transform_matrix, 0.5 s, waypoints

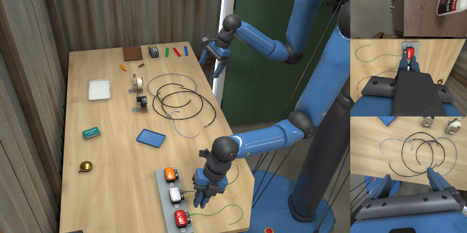R 434 -185 255, 34 3 -94, 54 -82 17, 94. L 499 456 159, 28 15 -95, 95 7 29, 10. Base. Camera 581 1104 1081, 0 -76 -65, -100 -1 1
right matrix: 0.768 0.541 0.342 0.434 0.568 -0.822 0.026 -0.185 0.296 0.174 -0.939 0.255; gripper: 0.094
left matrix: -0.107 0.955 0.278 0.499 0.986 0.066 0.151 0.456 0.125 0.291 -0.949 0.159; gripper: 0.010
base: 0.000 0.000 0.000

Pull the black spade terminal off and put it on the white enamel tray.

right matrix: 0.769 0.541 0.339 0.435 0.567 -0.823 0.027 -0.185 0.294 0.171 -0.940 0.254
left matrix: 0.480 0.817 0.319 0.516 0.831 -0.540 0.132 0.393 0.281 0.202 -0.938 0.139
